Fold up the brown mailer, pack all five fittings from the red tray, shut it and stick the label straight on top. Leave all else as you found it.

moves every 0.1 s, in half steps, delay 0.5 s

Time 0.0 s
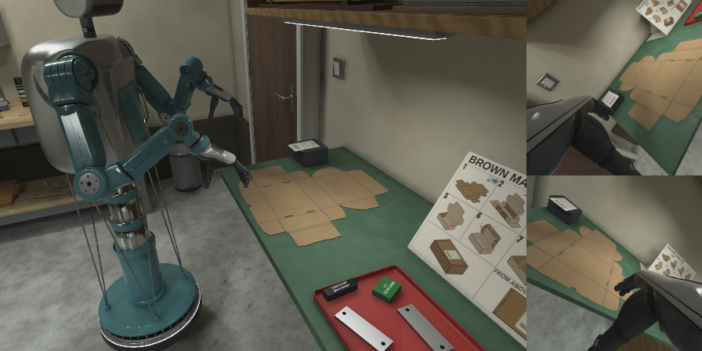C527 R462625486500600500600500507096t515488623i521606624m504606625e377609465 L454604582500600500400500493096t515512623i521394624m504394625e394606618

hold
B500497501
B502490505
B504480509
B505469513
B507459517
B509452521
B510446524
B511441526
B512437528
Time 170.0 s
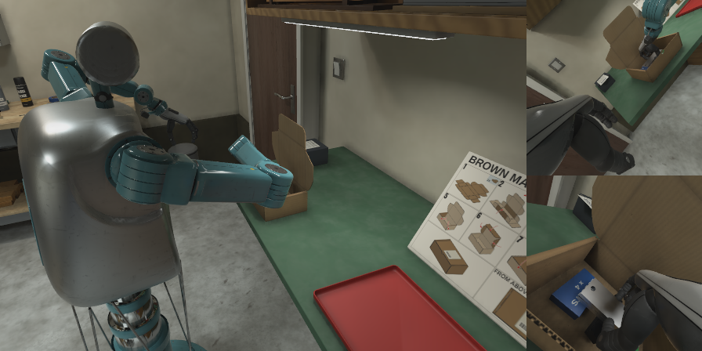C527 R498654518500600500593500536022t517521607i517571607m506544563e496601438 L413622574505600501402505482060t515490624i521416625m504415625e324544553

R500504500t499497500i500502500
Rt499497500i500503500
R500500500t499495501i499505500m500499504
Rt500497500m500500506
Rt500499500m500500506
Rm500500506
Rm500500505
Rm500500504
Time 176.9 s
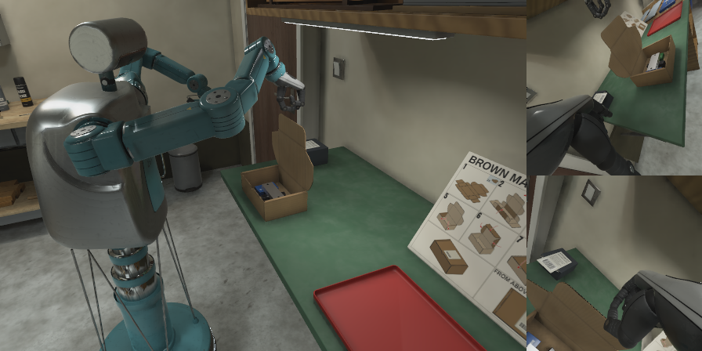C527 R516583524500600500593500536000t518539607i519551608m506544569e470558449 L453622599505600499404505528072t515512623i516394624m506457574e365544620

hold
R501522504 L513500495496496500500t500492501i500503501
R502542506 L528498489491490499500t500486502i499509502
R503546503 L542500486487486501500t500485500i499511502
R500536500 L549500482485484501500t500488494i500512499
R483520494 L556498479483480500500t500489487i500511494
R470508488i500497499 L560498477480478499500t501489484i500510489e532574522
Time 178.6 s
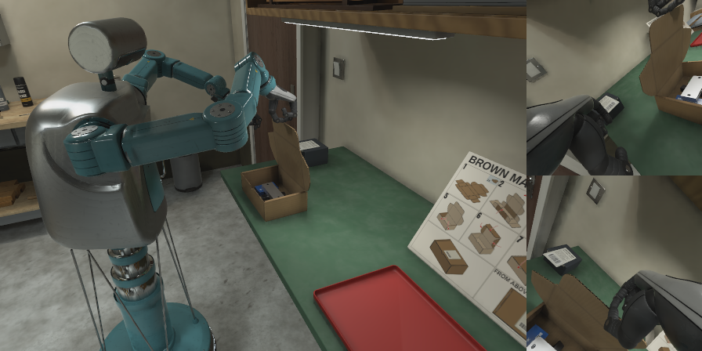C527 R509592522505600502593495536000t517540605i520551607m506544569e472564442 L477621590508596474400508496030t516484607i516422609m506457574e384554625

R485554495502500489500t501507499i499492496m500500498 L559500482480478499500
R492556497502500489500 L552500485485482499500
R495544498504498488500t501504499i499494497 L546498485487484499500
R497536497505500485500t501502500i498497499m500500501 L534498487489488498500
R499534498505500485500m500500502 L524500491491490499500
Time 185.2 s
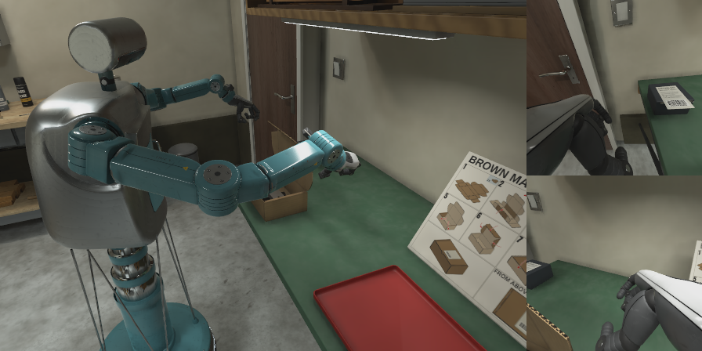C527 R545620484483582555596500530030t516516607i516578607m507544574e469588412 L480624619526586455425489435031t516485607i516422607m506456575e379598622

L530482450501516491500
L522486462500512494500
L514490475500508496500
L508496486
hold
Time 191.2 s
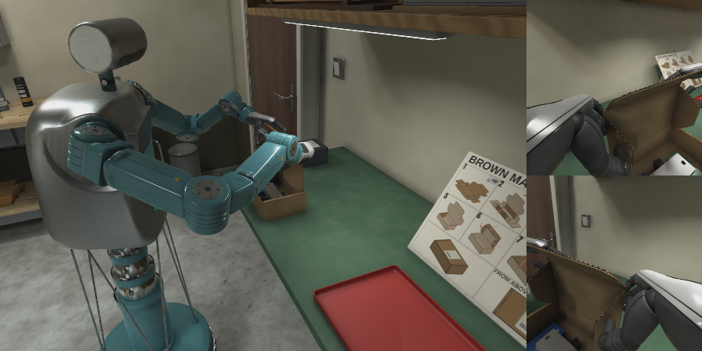C527 R515619500484580558586482548018t516524605i517570606m507544571e463592399 L499619543527580447404518478018t515476605i517429606m506456573e410620601

R481524494506500487500m500500497 L482526492506500487500t500501502m500500497
R481524496503500492500m500500499 L482524492503500492500i500501501m500500497
R483522496502500493500t500499501m500500501 L484524491502500495500t501500501m500500497
R485524495502500493500i500499500m500500503 L486524492502500493500t501501501i500501501m500499499
R485526495502500495500m500500504 L486524492502500493500t501502501m500500502
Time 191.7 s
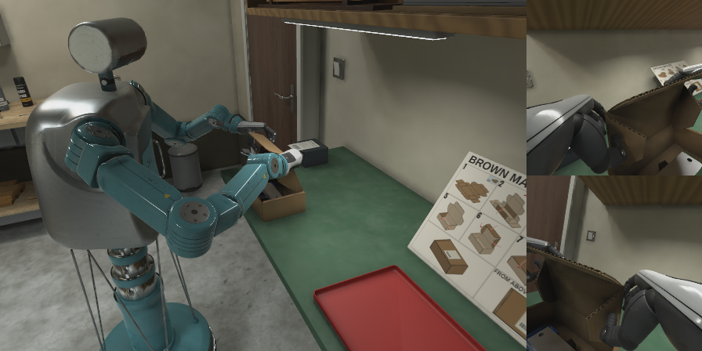C527 R510623498502577564580460545012t517529605i517567607m507544566e455600392 L494623541544576453410540481006t517467604i518437605m506456568e398626601

R488526496502500495500 L489524493502500495500t500502501m500500503
R490526497502500493500t501499500m500500503 L491526493502500495500i499500500m500500504
R490526497502502493500 L492526495502498495500m500500503
R496520500i500499500m500499502 L495518498m500500503
Rt501500500
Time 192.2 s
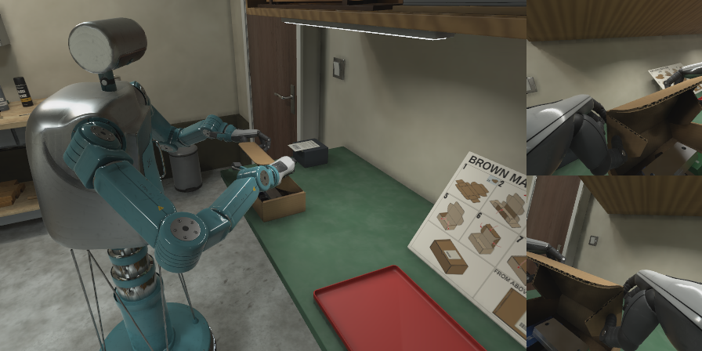C527 R506627497507574567576453544013t516528606i517567607m507544567e451605390 L490627540550574455413547482008t517468605i518436607m506456565e392629599

Rm500500502 L502504499500500500500i500501500m500500502
hold
Lt501500500m500500502
hold
R508500486i500499500
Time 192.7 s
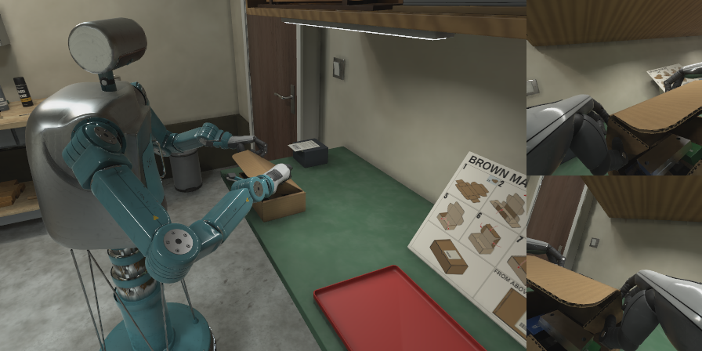C527 R503632496511573568574449543014t516527606i517568607m507543571e446611389 L488632539553573456416551483010t516470606i517435607m506456570e385632597

R518494463t499500500i500499500
R523478442495502504500t500499500i500501500
R519458437487504511500t500497500i500503500e511412455 Li500501500
R507438450474508521500t500492501i499508500m500500501e520404467
R491420471461512532500t499488504i498513505e534408494
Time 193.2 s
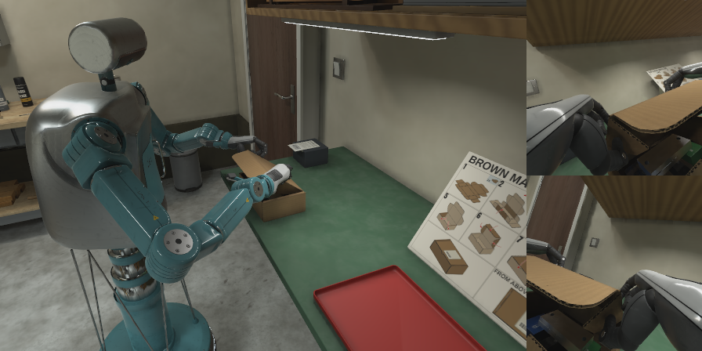C527 R503632496511573568574449543014t516526606i517568607m507544573e446611389 L488632539553573456416551483010t516471606i517435607m506456572e385632597

R474414495452516537500t498485512i498516514m500500501e552414525
R465414509448516539500t499486515i499514516e565418552
R455432528454514530500t501483513i500515511
R447460552464510518500t503487506m500500501
R443488571476506509500t501493502i500505501
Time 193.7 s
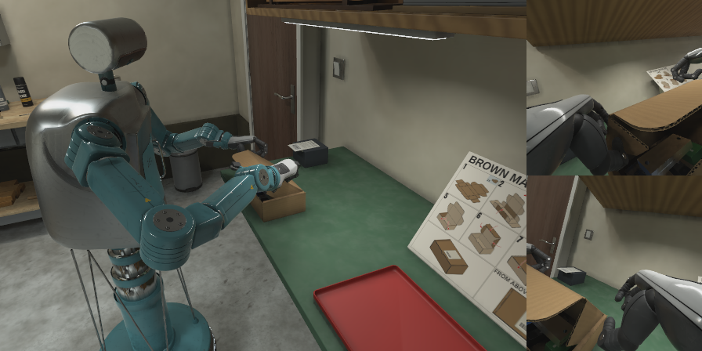C527 R507622483505582558581463545022t516521607i517573608m507544573e448595381 L488632539553573456416551483011t517471606i517434607m506456572e385632597

R444500579482504503500t499498500
R444506579485504499500
R444508579487504499500e532480597
R450520570489504500500 L497500514
R461544555491502499500 L486494542
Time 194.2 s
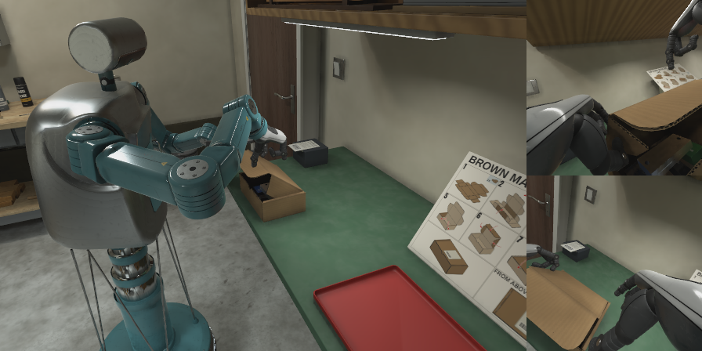C527 R493606491487597523591502541058t517497624i515597625m507544574e465576398 L488632539553573456416551483011t517471606i517434607m506456573e385632597

R476560537494502500500 L484492564504508500500
R489558517 L491492572510522503500t500503500i500499500m500500502
R498544505 L508492561515532505500t499509501i499492500
L522496536517536506500e541392570
L529500519517536506500e552414542
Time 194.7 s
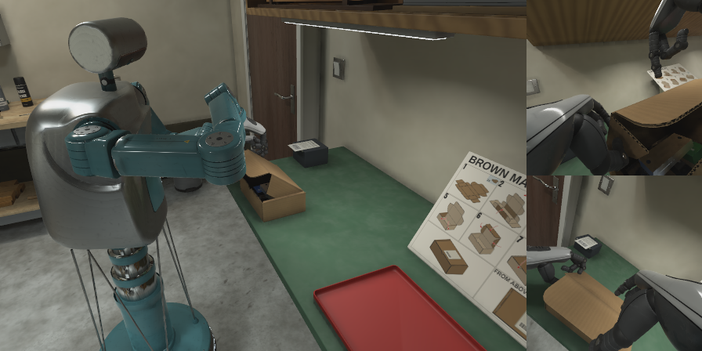C527 R480612508488599512593506537059t515497624i515597625m507544574e473573421 L487631542553573456416551483011t517471606i517434608m506456573e383630600

R499502498 L531500514517536504500t500502499e557430526
L532500516517536504500t500501499e554444514
L532502516517536506500e551474500
L531500509517536504500e550502485
L533502509519542506500
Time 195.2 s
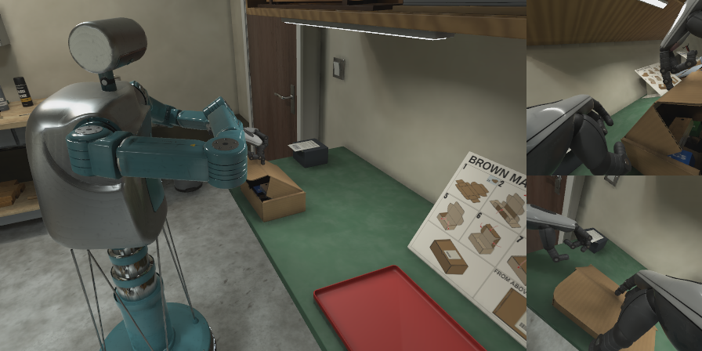C527 R479620511489599511593507537059t515497624i515598625m507544574e473578424 L488631554540580454413548508022t516478607i517427608m506456574e385609617

Ri500498500 L543502512524552508500
L551504515529562508500
L554504514529566508500
L553512499529560508500
L552524468526550507500
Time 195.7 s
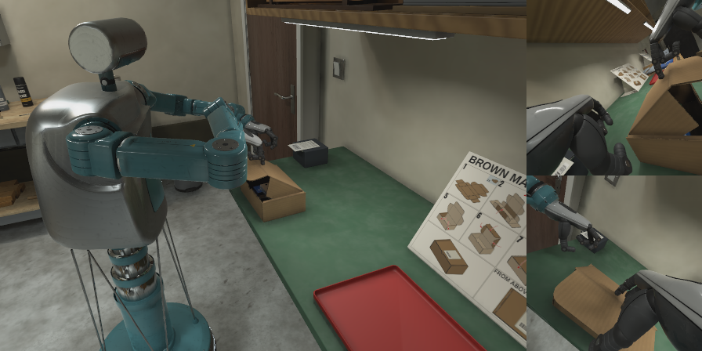C527 R479620511489599511593507537059t515497624i515598625m507544574e473578424 L495632558522588457419541543023t517480606i516426608m506456574e399598619

Ri500499501 L547538433519536506500
L537546407511518502500
Ri500498501 L524550401
L510548413
L497538435
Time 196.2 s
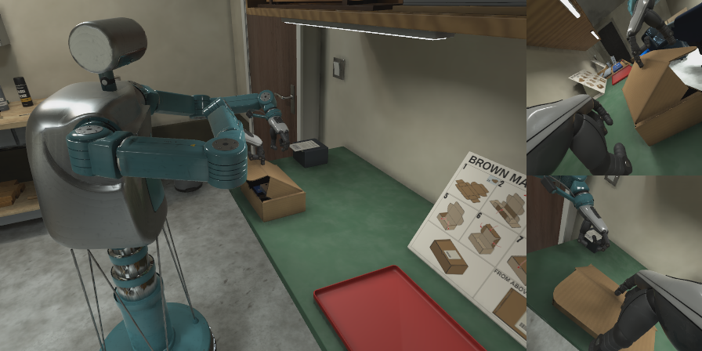C527 R479620511489599510593507537059t515497624i515597625m507544574e473578424 L507634560496597474452521585023t516480606i516426608m506456574e427598603

Ri500498500 L483528461e489518506
L479518484500500500500e486514518
L486508497e490508514
hold
hold
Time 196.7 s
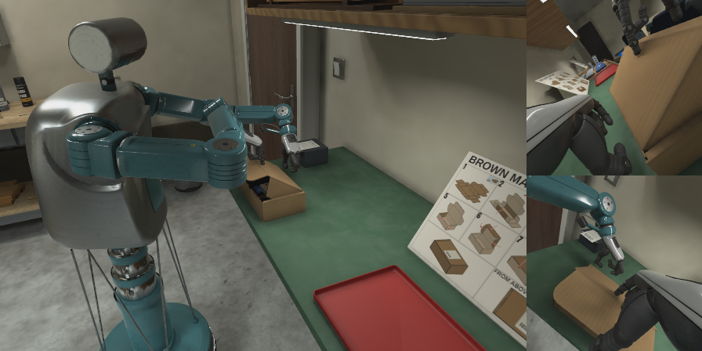C527 R479620511489599511593507537059t515497624i515597626m507544574e473578424 L514645538492598482462514592023t516480606i516426608m506456574e442598583

hold
R504520500507502480500 L497500499t500502501i500498500
R509536501514504463500 L496500500t499509505i499492504
R506536500514504465500e495528491 L496500500t498517513i499487513
R504526500511504472500 Lt500521516i499490515
R507522502507504480500i499500500 Lt500515512i500494511
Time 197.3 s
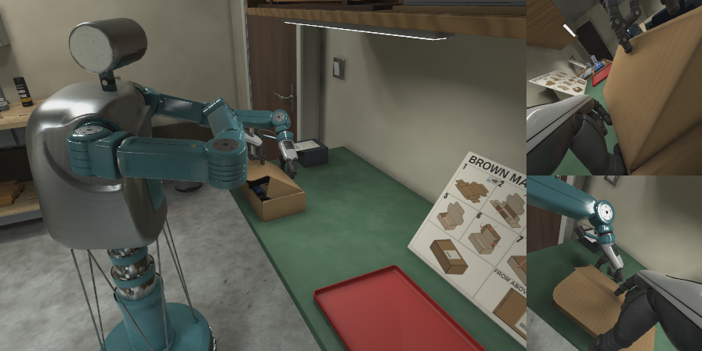C527 R479620511488599511593507537059t515497624i515597625m507544574e473578424 L511648535492598482462514592024t516480606i516426608m506456574e440601584

R510522503506502487500 Lt502505505i501496506
R519520506500500500500 Lt503498501i501497503
R530518510494500513500t500503501 Lt505496499
R537518514493498520500t500505501m499501503 Lt505495499i502500500
R540522515491498523500t500508502m499501504 Lt505489500i503507501m500500499
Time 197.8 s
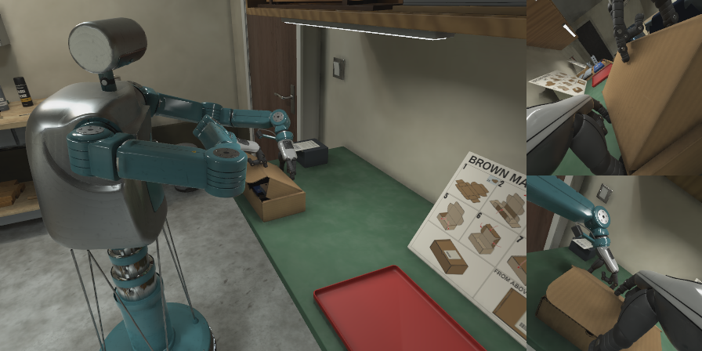C527 R481626511514597520592480533060t515495624i515597625m507544574e472585422 L511648535492598482462514592049t513498622i514413622m506456574e440601585

R539524513493498520500t501512503i501498500m499501504 Lt505478500i504520501m500500497
R539528513495500515500i501496501m500502507 Lt506468497i505532498
R528518511499500509500t500509502i501500500 Lt504476496i504525497m500500497
R520512507500500504500t500508501i500501500 Lt502492498i502509498m500500497
R513510506t501509502m500500501 Lt501506501i501497500m500500497
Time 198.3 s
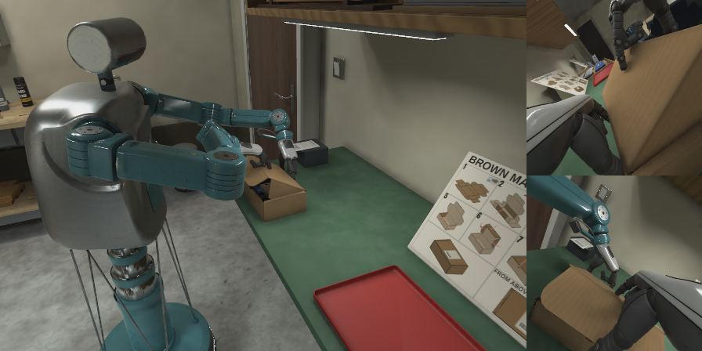C527 R485629513511598519592483534067t514488622i514598625m507542570e472585423 L511648536493598482461514591051t511498623i512408625m506456574e440601585

Rt501510502 Lt500511502i500492501m500500497
Rt501510501 Lt500511502i500490502m500500497
Rt501510501 Lt500509501i500490501m500500497
R502502499 Lt500506501i500491501m500500497
Rt501509501m500499501e502494499 Lm500500497
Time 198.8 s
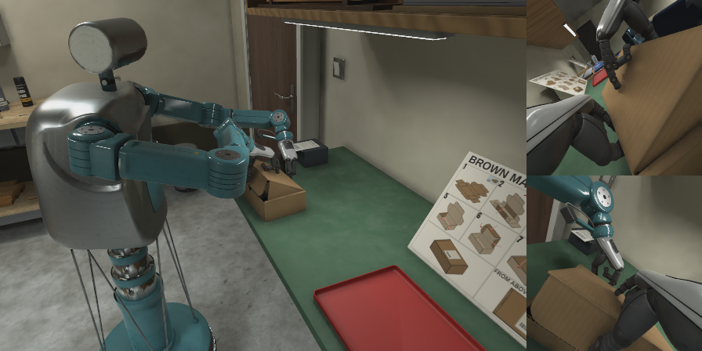C527 R491633515501599515593493536064t515491623i515597625m506544574e472585425 L511648535492598482462514591007t516468621i516435624m506456570e440601585

L499500496t500502500m500499498
L499500496500500500500m500499498
Rt501507502i500499501 Lt501501500
hold
R502506499501496497500
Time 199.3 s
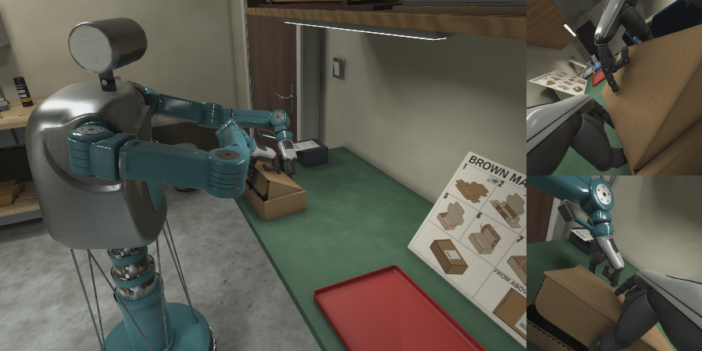C527 R492634516501599515593494536060t515496624i515598625m506544574e472585425 L510648535492598482462514591027t515482623i515425626m506456565e440601585

R501512497503492497500
R499514496501492497500
R499512496500496500500i500498500
R496512495t500506500
R494512496497500508500t499506500i501497499
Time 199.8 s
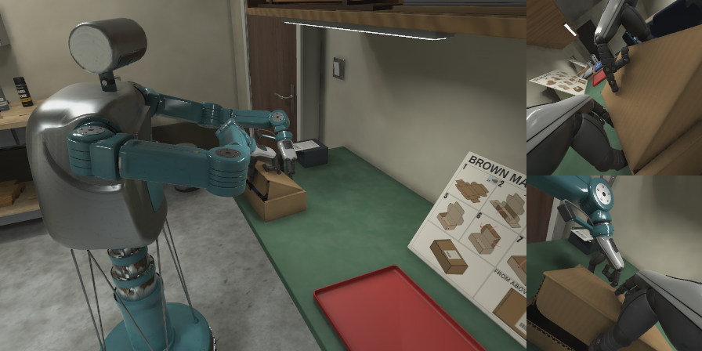C527 R492634516501599515593494536059t515497625i515598626m506543575e472585425 L510648535492598482461514591030t515484623i515423626m506455563e440601585

R498504494488496526500t499505500
R501494497481494541500i501494500
R502494499481494541500i501492502m500501499
R500502500486496531500t499504501i501490503 L502498499
R497512497493496520500t499504501i501489504 L511484513500496500500
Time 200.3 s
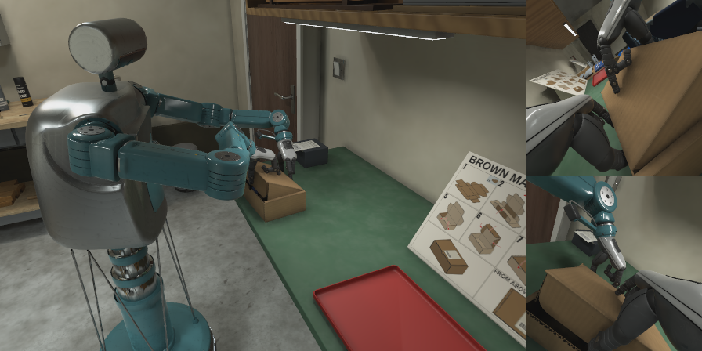C527 R491635515502599516591491540058t517498625i514600625m506543575e472586424 L510648535492598482462514591030t515484623i515423626m506455562e440602585

R494520496494498513500i501487504 L520464531500490500500
R495524498t499504500i501486503 L507442553t497512500i500489498m500501512
R493526498i501485503 L488426564
R492530497i501485503 L476422567
R492532497t499505501i501484503 L477426562
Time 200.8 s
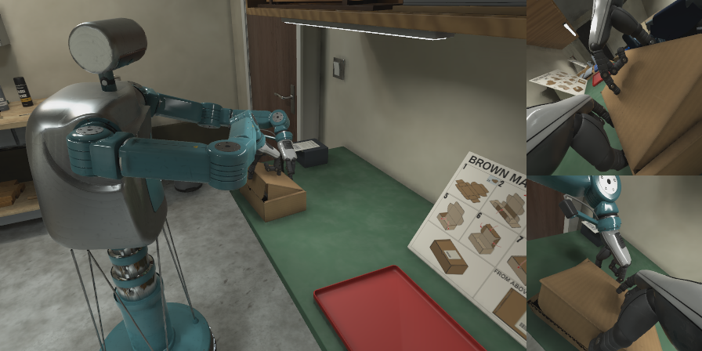C527 R491633515479598506589516542061t516497624i515603623m506544574e473581428 L510648535492598482462514591030t515484623i515423626m506455562e440601585

R494530496i502484503 L481440550
R496524500t500504501i502484502 L486456537t501500500
R496512500t501498500i501492501 L491476521t502500500
Rt501496500i501496501 L497492508
Ri500498501
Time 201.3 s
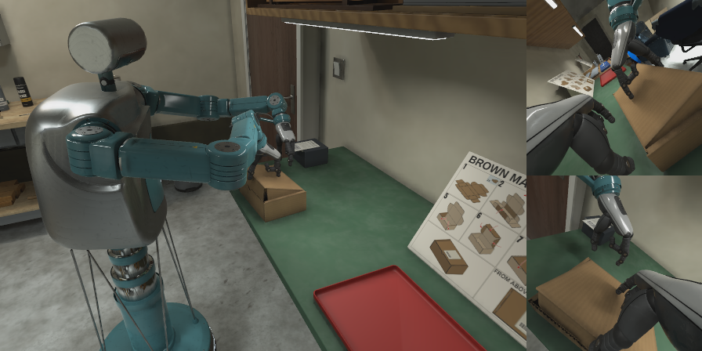C527 R491634515478597506589517543063t515495624i514601624m506544574e473582428 L509631549493598482458514589047t513495623i515411624m506456574e436594597

Ri500499500
Ri500501500
Ri500502499
Ri500503499
Ri500504499 L502502499
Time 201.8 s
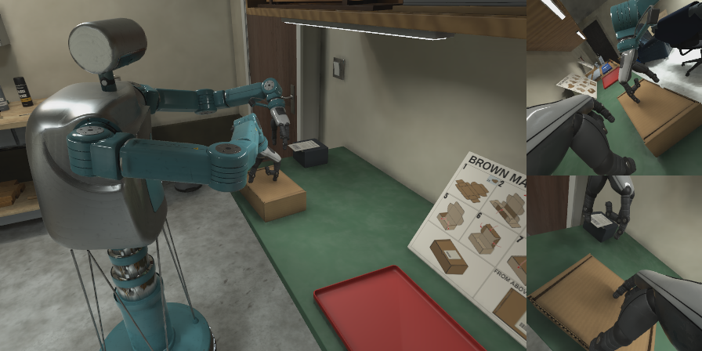C527 R491636514476597505588520543054t515498625i516590627m506544574e473583428 L506623556493598482458514590047t514495623i515410624m506456574e434592600

Ri500505499
Ri500506499
Ri500507499 L503500501
Ri501507499
Ri501508499
R499500498i501509499
R499478498e503478501
R503454486i500507499
R504436464i500498500 L500500500
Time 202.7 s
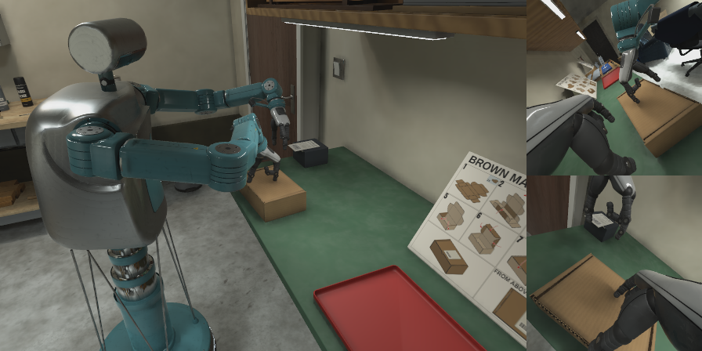C527 R490636514475597504588521543057t515496625i515593626m506544574e473583428 L506623556493598482458514590047t515495623i515410624m506456574e434592600

R507442444i499496501
R511456432i499496500
R509470434
R508478448i500499500
R504486466
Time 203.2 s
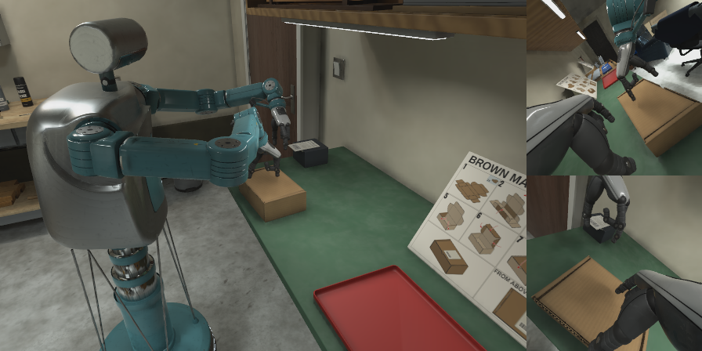C527 R491628511474597503588522543062t515496625i516602625m506544574e473578425 L506623556493598482458514590047t515495623i515410624m506456574e434591600

R503494484
hold
hold
hold
Lt501501500
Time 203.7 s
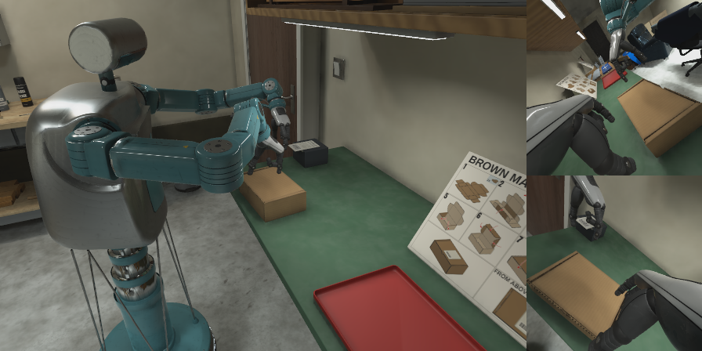C527 R493620497474596504588522543060t515496625i515598625m506544574e471575412 L506623556493598482458514590047t515495623i515410624m506456574e434591599

Lt501504501i501495501m499499511
Lt500510501i503490502m498490532
Lt500513500i505489501m498462546
Lt500512499i505490499m499441537
Lm500456518
Lm501475501
Lm500489499
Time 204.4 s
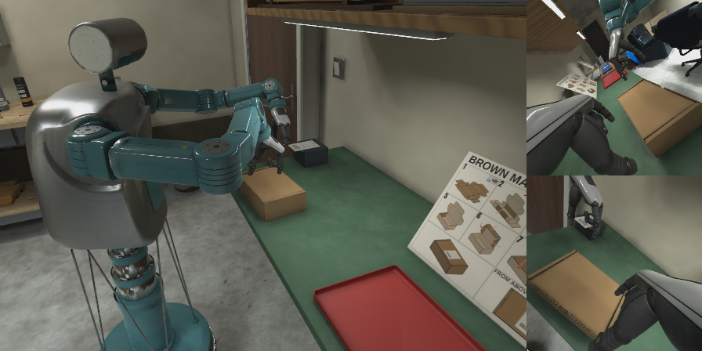C527 R493620496474596503588522543059t515496625i515597625m506544574e470574412 L506623556493598482458514590056t515500624i516404625m505456589e434591599

hold
Rm500500501
Rt500498499i502503500m499501510
Rt500495499i504506499m498510532
Rt500493499i505507499m498539547
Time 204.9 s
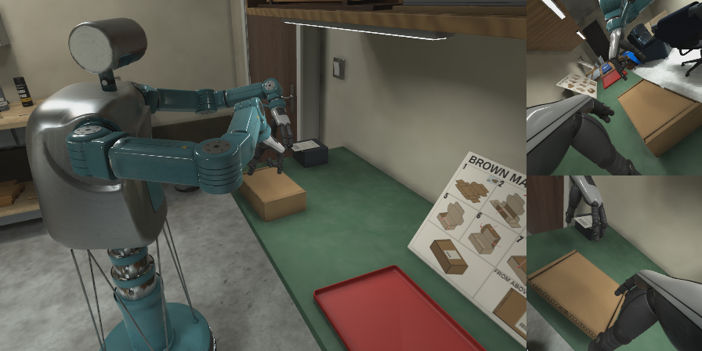C527 R493620496474596503588522543059t515496625i515597625m506544574e470574412 L506623556493598482458514590096t515512623i521394624m504397625e434591599

Rt500494499i504505499m499559537
Rm500551517
Rm500524503
Rt500499500m500509499
hold
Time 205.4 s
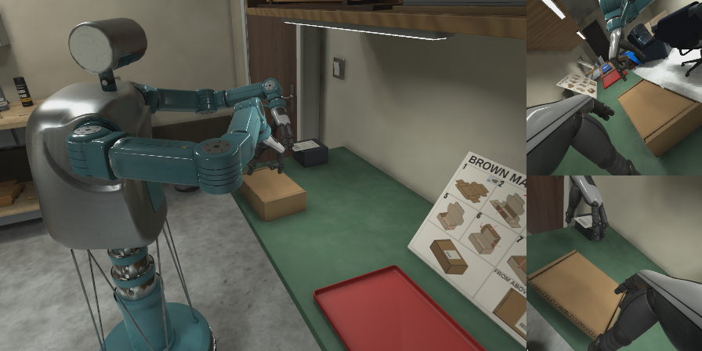C527 R493620496474596503588522543073t515491624i519603625m504555609e470574412 L506623556493598482458514590096t515512623i521394624m504394625e434591599

R502500499500496500500t500505501i500495501m500496499 L497500503499494498500t500490501i500505501m500506500
R507498497501488497500t500511501i500489501m500488500 L493500509498486494500t500485501i500511501m500511500e473500530
R513498495503480497500t500513501i500488500m500488500 L489500517498478490500t500485501i500512501m500512500e456506542
R515498494502474495500t500511501i500489500m500488500 L486500520498472488500t500488500i500511500m500512500e445512547
R518498491504470494500i500488500m500488500 L485502523495466487500t500487500i500511500m500512500e435514548
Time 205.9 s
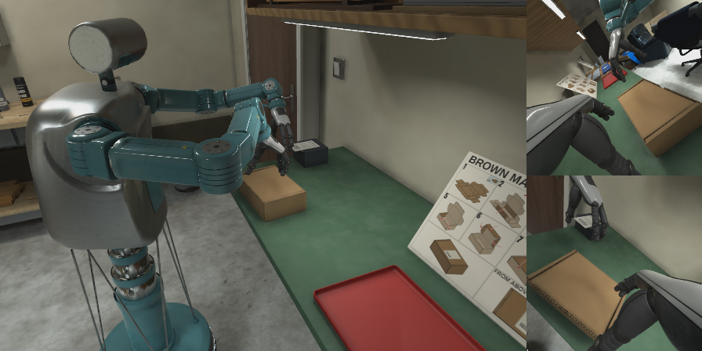C527 R493620496474596503588522543096t515488623i521606624m504605626e470574412 L506623556493598482458514590096t515512623i521394624m504394625e434591599

R522496490504466494500i500487500m500488500 L482502526494462485500t500487500i500511500m500512500
R524496489503464492500t500502498i500488500m500488500 L480500527495458482500t500488500i500511500m500512500
R524496491505462492500t500507499i500489500m500488500 L480500527495458482500t500490500i500511500m500512500
R524496489505460492500t500509499i500495500m500495500 L481502529495458482500t500491500i500512500m500512500
R524496489505460492500t500511500i500496500m500495500e499500496 L481502529495458482500t500499500i500506500m500505500
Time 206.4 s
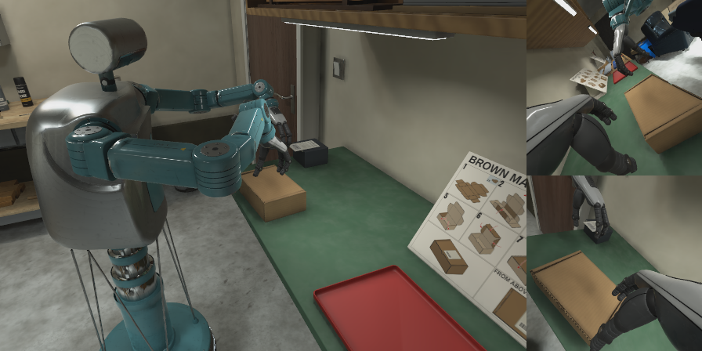C527 R496620495477597501579519559069t515504626i521588625m504588625e470575409 L504624560505598480441519579065t515491624i521412626m504411625e423593609

R524496489503460492500t500512500 L478502527495458482500t500491498i500507498m500503499
R524494489503460492500t500502500i500497500m500498500 L479502525495458482500t500499500i500503500m500502500
R524496491503460492500t501507499i500493499m500496499 L481504524495458482500t500497500i500504500m500505500
R526496490505460492500t500503500i501500500m500499500 L482502526495458482500
R524496489505460492500t500506500i500498500m500499500 L485504527495458481500t501486497i499509498m500504499
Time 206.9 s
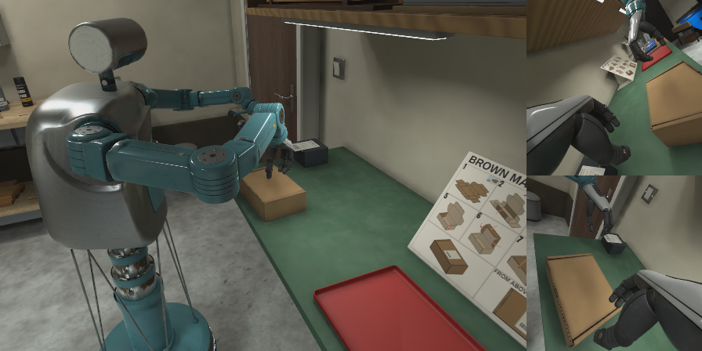C527 R502619492483599498558512581048t515511624i521574625m504574625e469577407 L501624567526595482422531554034t515477625i521428626m504428625e407593618

R523496487503460492500t500501500i500503500m500502500 L492506529494458479500t500499500i500501500m500501500
R522498490503462492500i500502500 L504514528495460474500t500492498i500505499m500503499
R522496491504466494500m500501500 L518522532496466472500t499506501i500496501m500499500
R520498490504468494500 L530530529498476473500i500497501m500499501
R516498492502472495500 L535532525500486477500
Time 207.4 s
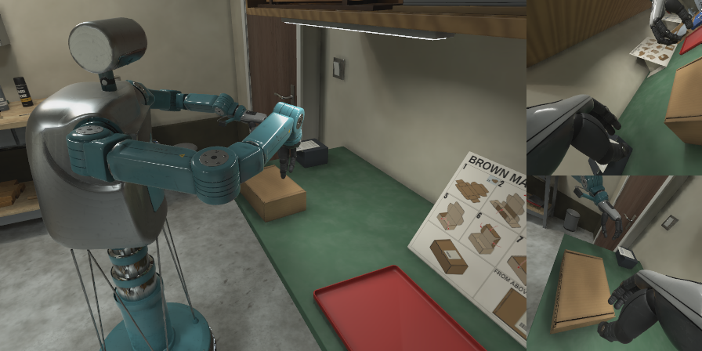C527 R509618489492600498523504597033t515522624i521570625m504570625e469579409 L496624574547588493414548518021t516471624i521435625m504434625e391595622

R512498493500478496500 L535530519501492480500
R511498496500484496500 L528524513503496484500
R507498497501488497500 L518516508
L508508503500500496500
hold
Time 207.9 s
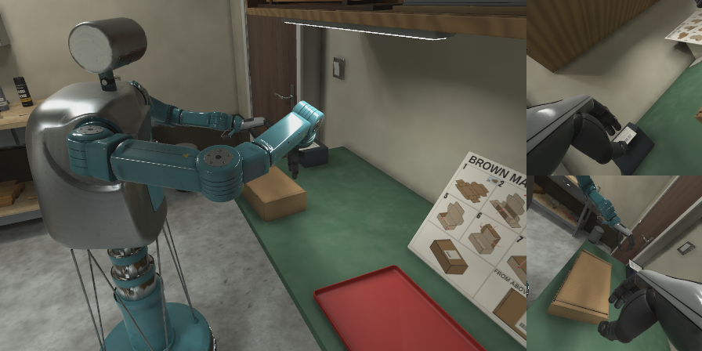C527 R514617487497600499495500600035t515522624i521572625m504572625e470580413 L500629582565576504424565495022t515471624i521435625m504434625e388608617

hold
hold
hold
hold
L500498500
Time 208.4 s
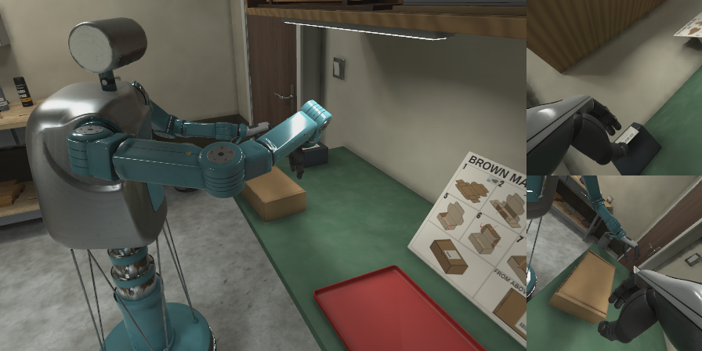C527 R516616486499600500483500599035t515522624i521572625m504572625e471579417 L506633584572570506431572494024t515473624i521434626m504433626e388618610

L500496500
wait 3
L513516506502500493500
L528530511502500489500
L535538513501500487500e512546457
L537532514500500489500
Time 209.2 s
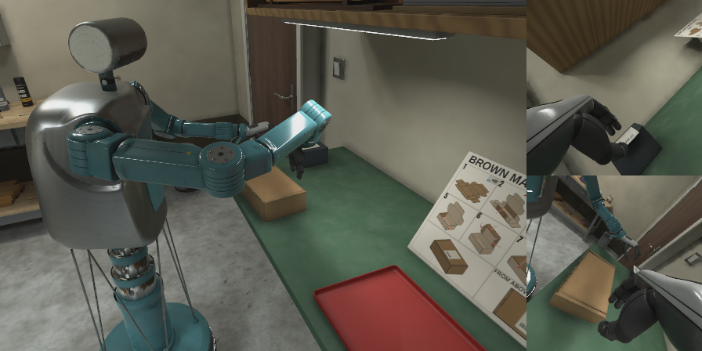C527 R516616486499600500484500599035t515522624i521572625m504572625e471579417 L506632584572570506431572494024t515473624i521434626m504433626e388618610

L542526514500500494500
L545514517500500496500
L544506515
L537502512
L522500507
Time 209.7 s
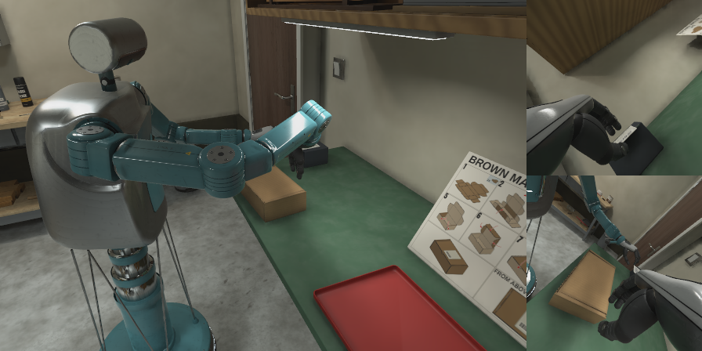C527 R516617486499600500484500599035t515522624i521572625m504572625e471579417 L511638586577564507436577495024t515473624i521434626m504433626e389624605

hold
hold
hold
Lt500496501i500506500m500506500
hold
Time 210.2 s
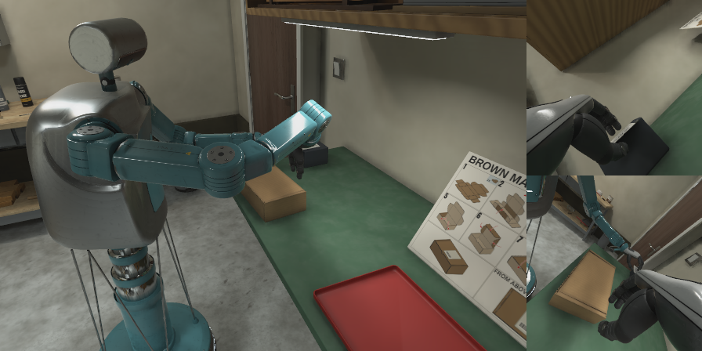C527 R516616486499600500484500599035t515522624i521572625m504572625e471579417 L522640590578562507438579495024t515473624i521434626m504433626e397628598

Lt500495500i500506499m500506499
Lt500494500i500506500m500506500
Lt500494500i500505500m500506500
Lt500495500i500505500m500505500
Lt500494500i500506500m500506500
Lt500494499i500501499m500501499
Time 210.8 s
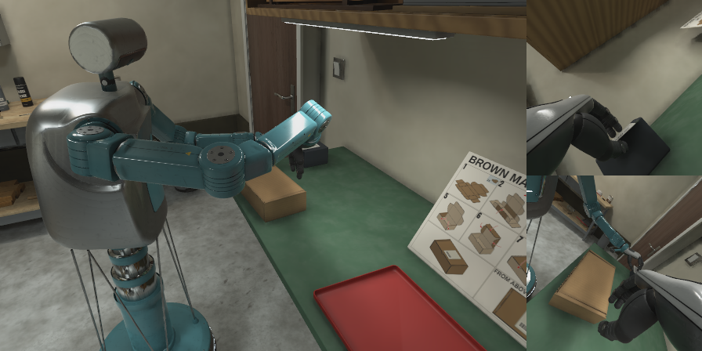C527 R516616486499600500484500599035t515522624i521572625m504572625e471580417 L522640590578562507438579495014t515469625i521440625m504439626e398628598

L501502502t501495498i500504498m500503498
Lt501492497i500506497m500504497
Li499508497m500505498
Lt501493498i499508497
Lt501493498i499509497m500505498
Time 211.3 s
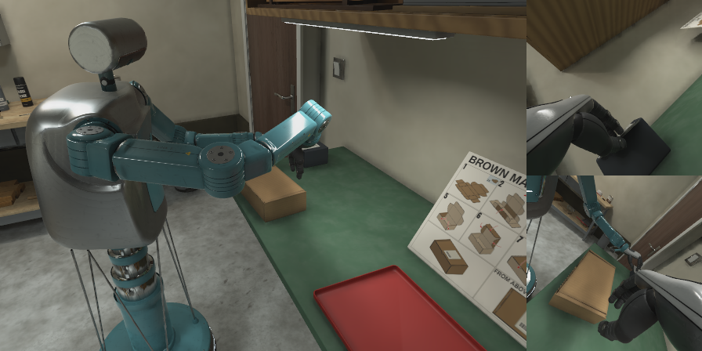C527 R516616486500600500484500599035t515522624i521572625m504572625e471580417 L522640590578562507439579495005t515464625i521445627m504445627e398628598

Lt501492497
Lt501491497i499510497m501506498
L500502500t501490497i499511496
L496488500m501506497
L490472497t501489496i499512495m500506497
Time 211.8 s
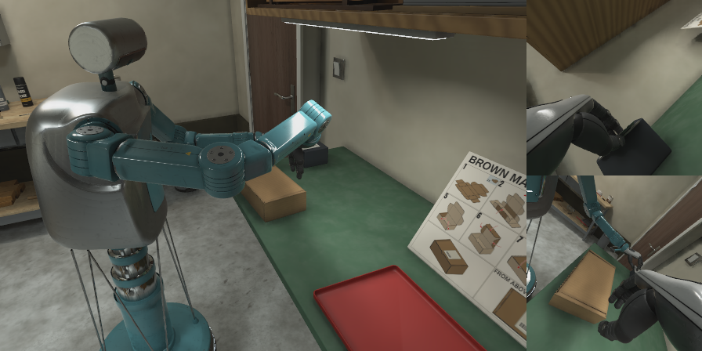C527 R516616486499600500484500599035t515522624i521572625m504572625e471580417 L522640590579561507439579495000t515460624i521445625m504445625e398628598

R500500500 L483454494t501488495i499513495m500506497
L477444491500500500500t501486495
L477442491
L477446491t502484494i500511495m500505498
L476444492t502483493i500512494m500506497e489462534
